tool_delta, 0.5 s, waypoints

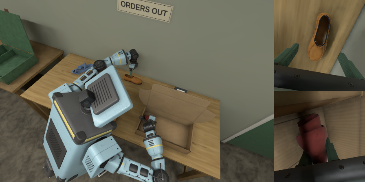R 193 1036 495, 25 72 64, 26 -69 67, 27. L 17 933 956, -1 100 0, 29 1 96, 100. Base. Camera 1071, 5 79 61, 100 -6 0

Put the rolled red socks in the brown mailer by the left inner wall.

R500505500500500500523
